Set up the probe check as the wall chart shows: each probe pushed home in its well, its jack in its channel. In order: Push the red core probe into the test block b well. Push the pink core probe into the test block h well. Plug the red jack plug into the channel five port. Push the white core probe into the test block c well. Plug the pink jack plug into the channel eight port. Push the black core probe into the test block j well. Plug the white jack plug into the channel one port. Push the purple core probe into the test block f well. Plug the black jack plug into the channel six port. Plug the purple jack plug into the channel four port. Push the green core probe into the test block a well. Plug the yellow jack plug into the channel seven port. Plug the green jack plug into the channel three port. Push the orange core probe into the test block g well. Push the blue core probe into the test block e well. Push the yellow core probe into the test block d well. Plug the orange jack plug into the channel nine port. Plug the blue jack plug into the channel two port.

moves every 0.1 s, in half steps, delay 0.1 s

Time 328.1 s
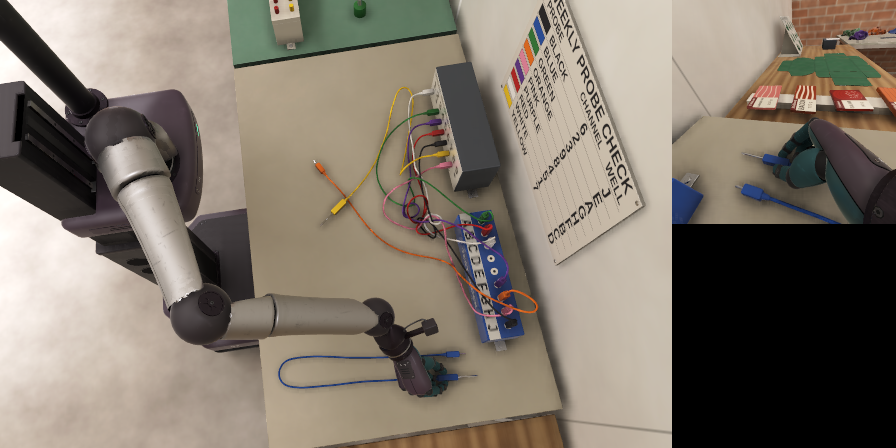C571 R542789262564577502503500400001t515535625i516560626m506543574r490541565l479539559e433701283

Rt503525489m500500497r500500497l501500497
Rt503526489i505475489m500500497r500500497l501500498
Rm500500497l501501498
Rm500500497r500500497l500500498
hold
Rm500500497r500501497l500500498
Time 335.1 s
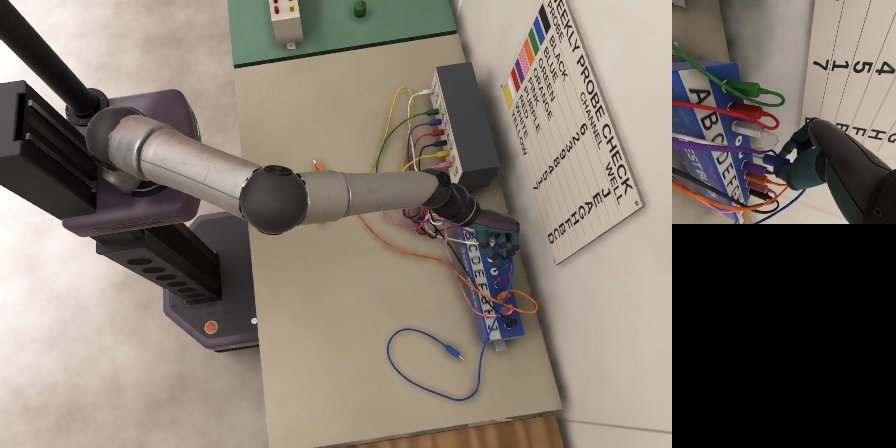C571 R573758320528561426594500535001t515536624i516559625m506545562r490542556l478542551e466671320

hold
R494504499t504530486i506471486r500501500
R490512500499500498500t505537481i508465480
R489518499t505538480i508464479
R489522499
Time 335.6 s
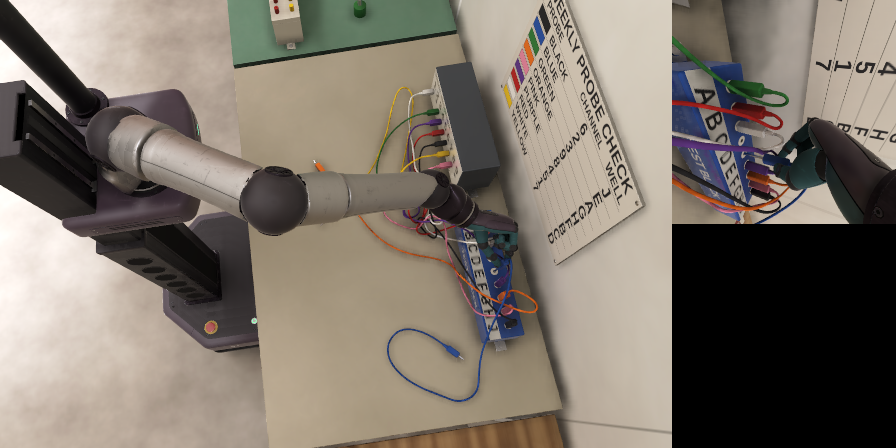C571 R572759320528561426594500535000t515537624i516559625m506545562r490543556l478542551e466671320

R490524497
R490526497e505526494
R492530499
R493532498
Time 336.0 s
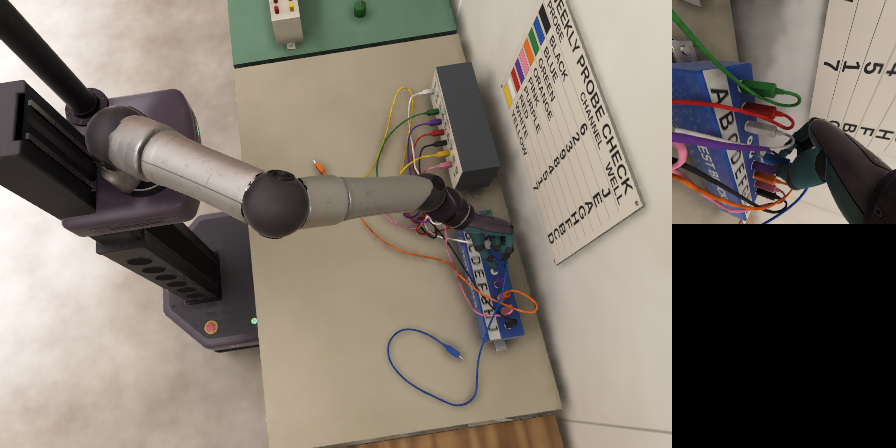C571 R571762319528560425594499535000t515537624i516559625m506545562r490543556l478542551e467674319

R493532498
R494536499
R494540499
R494534499
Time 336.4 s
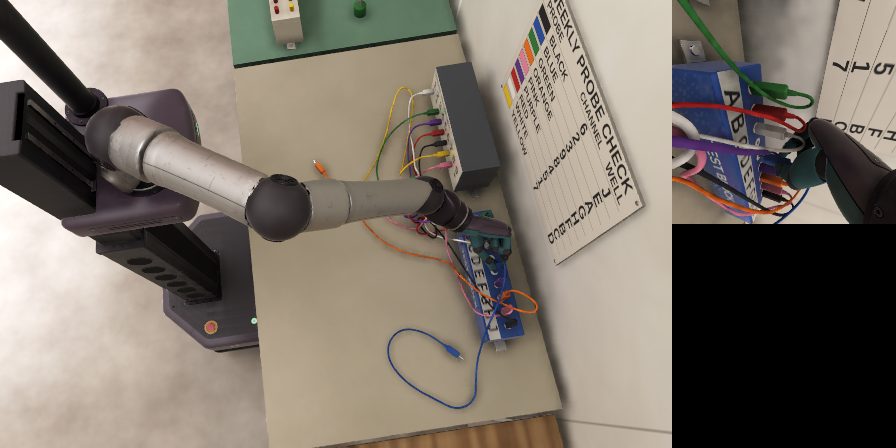C571 R571766319529560425594499535000t514538624i516560625m506545562r490543556l478542551e467677319

R494528499
R494526499
hold
hold
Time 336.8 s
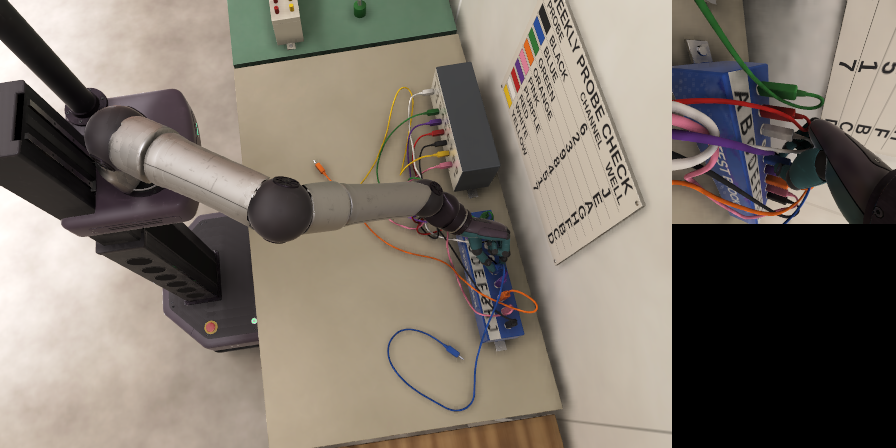C571 R571768319529561426594498535000t514538624i516560625m506545562r490543556l478542551e468679319

hold
R496514501t505533483i507466482m500500501l500500501
R496508501t503518492i504480491m500501503r500498504l501498502
R497504500t501499499i500497498m500500506r500497508l500499504
R498500501t501492501i500504500m500499506r500498506l501498505
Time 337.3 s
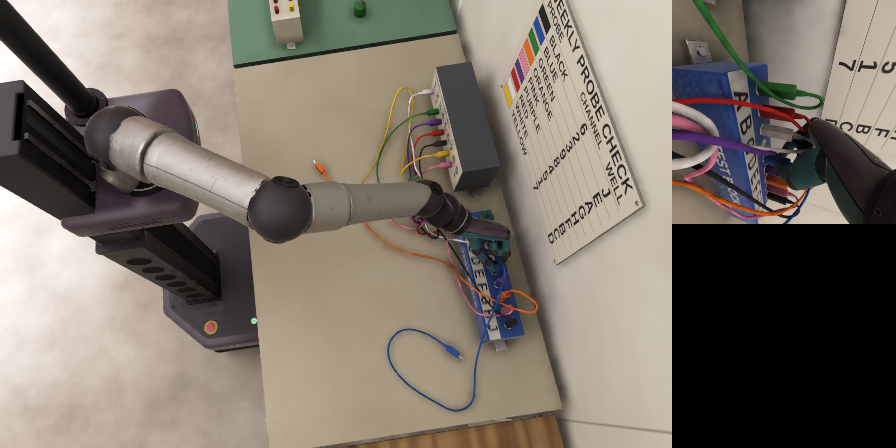C571 R571768319529561426594498535001t515537624i516560625m506545564r490542558l478541552e468679319

Rt500492501i499504500m500499505
R497498502t500492501r500500502l500500502
R495494506t500497500i499503500m500500502r500500502l500500502
R493490513t500500499m500500502r500500502
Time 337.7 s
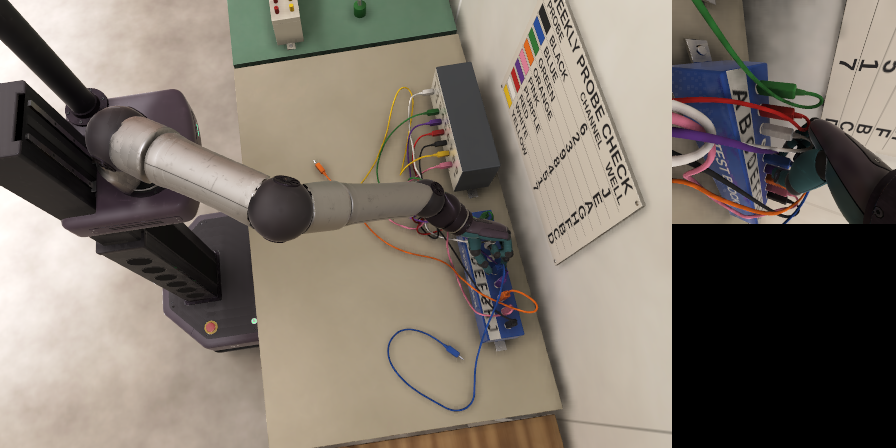C571 R571768319528561426594499535010t515529625i515564625m506544570r490540564l478540557e468678319

R490482526t500501500m500500502r500500502e499486506
R485472539t500501500m500500502l501500502e498478507
R475462552500492500500m500500502e491464502
R464452558502484503500i500499500e481448492
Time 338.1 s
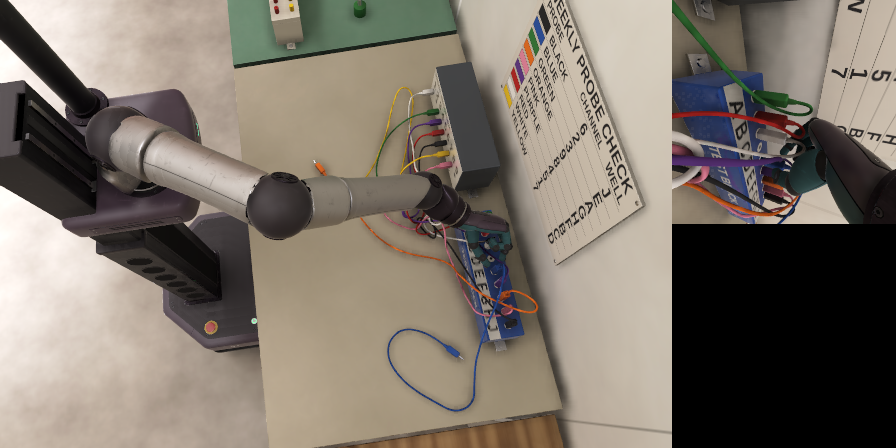C571 R570765323528561426594500535010t515529624i515566625m506544572r490540566l479539559e467676320

R450450554508468504500i500498500m500500501
R440452549513452507500m500499501
R429460542517436512500
R420462544519424515500i501494499
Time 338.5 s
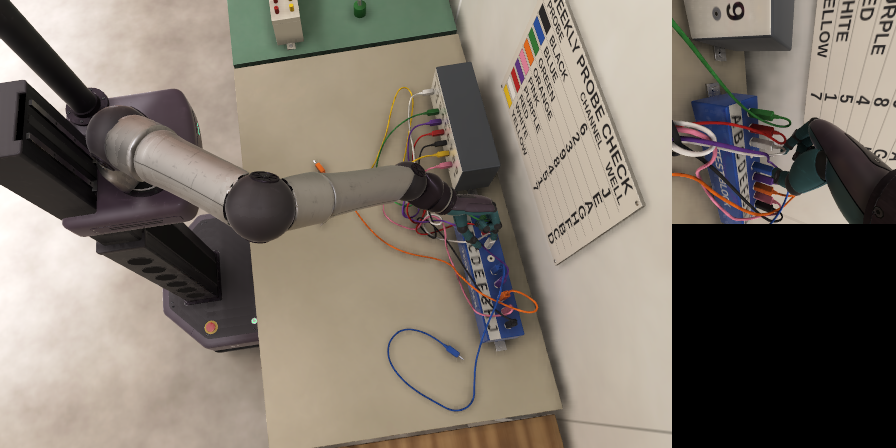C571 R563758331540565435585500552012t515530624i514570626m507543574r490540566l479539560e462666316

R414464546520418520500i501492499
R419468533518418524500i500498500
R422474533518418529500
R422476533517420535500i500501500e469452506
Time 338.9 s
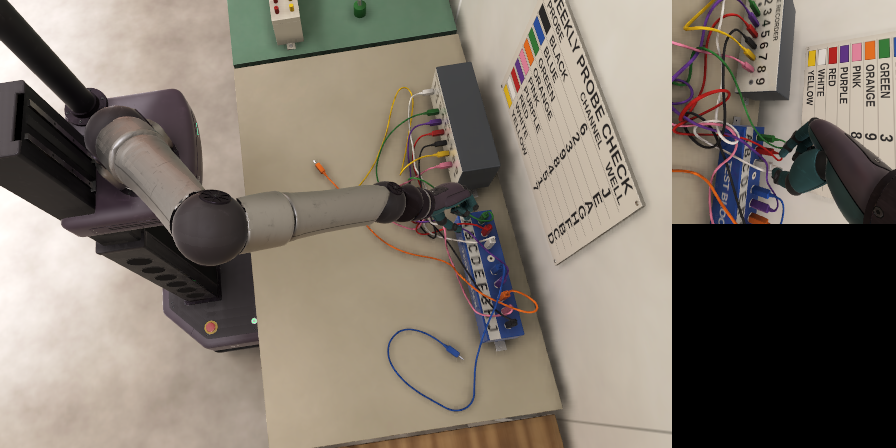C571 R550752340555576465553501585008t515530624i515563625m507543574r490540566l479539560e448656305

R421480536515424539500e494458528
R424480536513426543500
R424484539508428547500
R424490539502430552500
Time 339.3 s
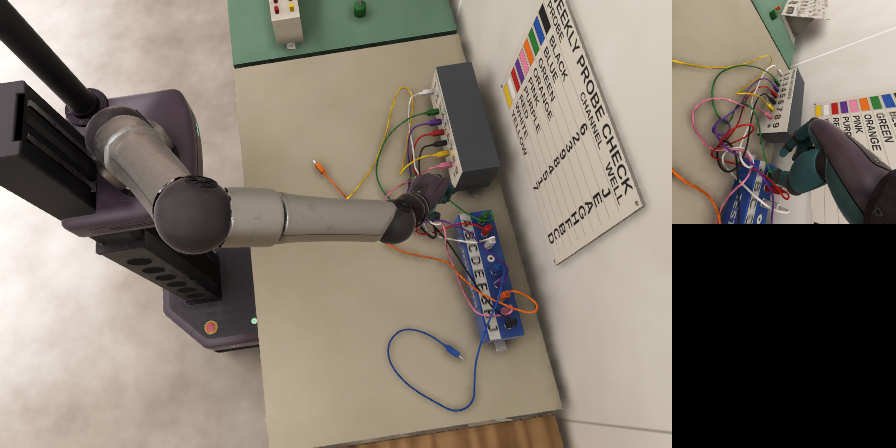C571 R537750347546589495511500599008t515530624i515563625m507543574r490540566l479539560e445649307

R423498542495434555500
R423504544490436559500
R423512547484440561500
R422520550477442561500
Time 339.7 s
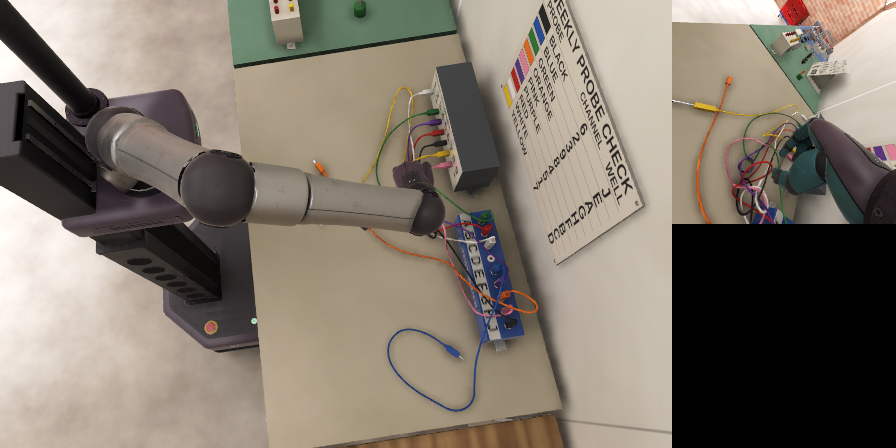C571 R524750355517598505473500596008t515530624i515563625m507543574r490540566l479539560e452649316

R422534553471446560500
R422548556465450563500
R420566557458454563500
R420580557454458561500
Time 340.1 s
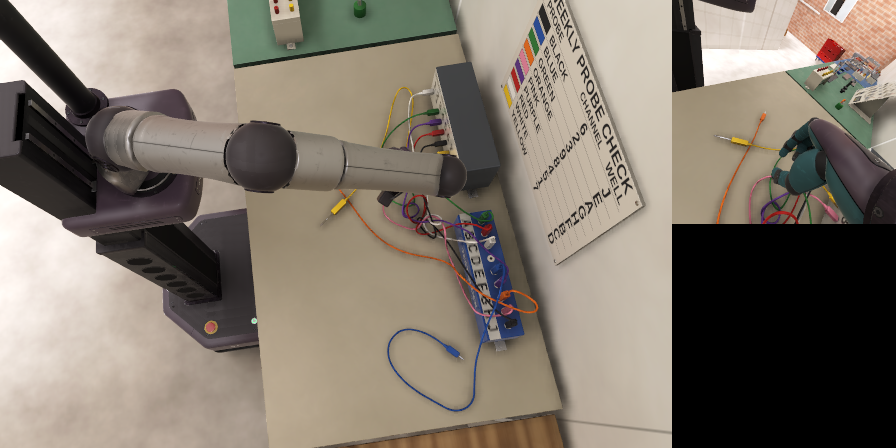C571 R509756363482598489445499583008t515530624i515563625m507543574r490540566l479539560e464655330

R425590553453462554500
R433590544457468546500
R449582532466476534500
R465572520476484521500
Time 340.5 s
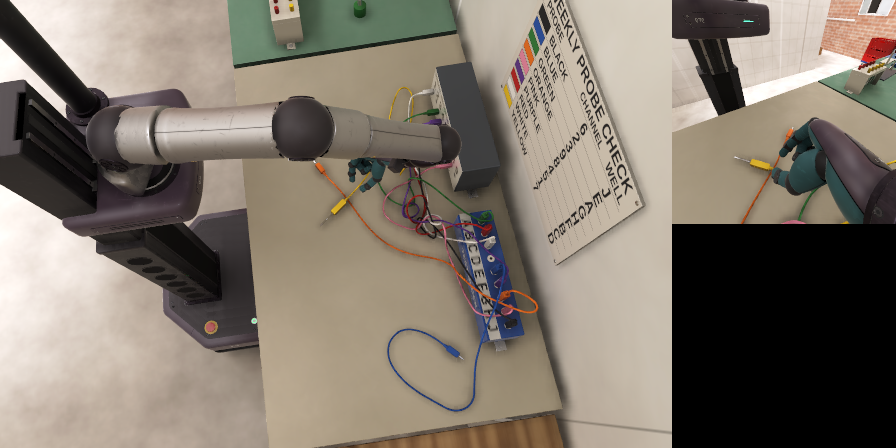C571 R495772371458580457428499569008t515530624i515563625m507543574r490540566l479539560e477675353

R480554510
R490536503
R496520501
hold
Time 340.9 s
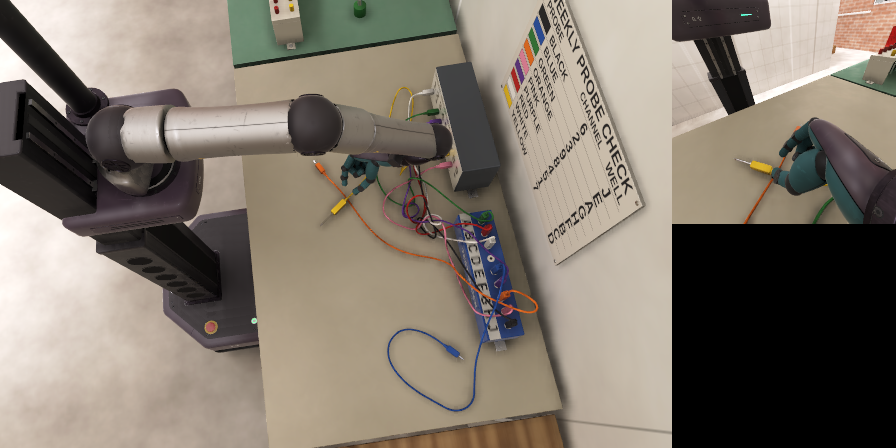C571 R493779372456575451425500566008t515530624i515563625m507543574r490540566l479539560e479682357

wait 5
R499498498
hold
hold
R491504489500502500500t500498500i500503500
R482510481
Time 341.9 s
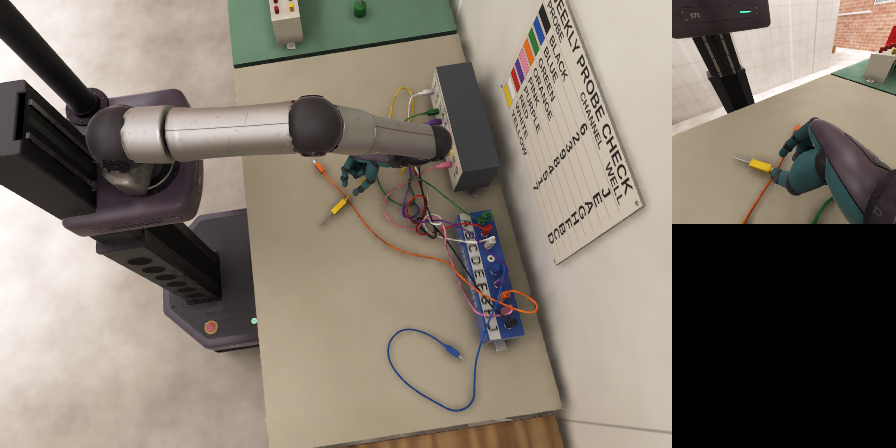C571 R493780372456576451425500566008t515530624i515563625m507543574r490540566l479539560e479683357

R474520470502504499500t500498500
R469528463502504499500
R473534468502504499500
R480536478
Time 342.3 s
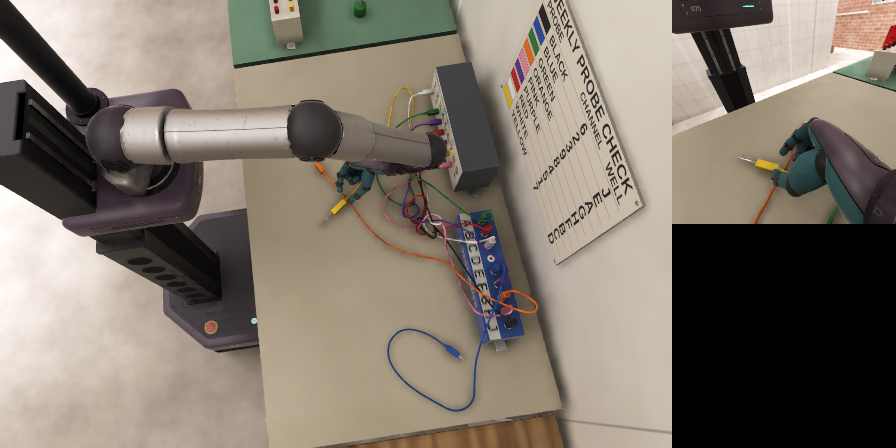C571 R490782368456576452426500568012t515528624i515566625m507543574r490540566l479539560e478682354

R489532489502502499500
R492524493
R495514496
hold
